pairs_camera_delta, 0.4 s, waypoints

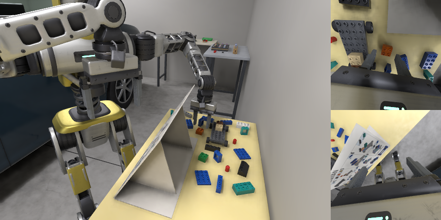R -122 -8 475, -3 89 45, -80 25 -54, 110. L 173 67 932, -3 89 45, -87 -24 43, 52. Base. Camera 532, 3 -89 -45

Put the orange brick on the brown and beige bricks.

R: position x=+0 y=+0 z=+0 | L: position x=-3 y=+31 z=+18 rotation rx=+0.1 ry=+0.2 rz=+0.1 | base forward=+0 left=+0 turn_left=+0.0
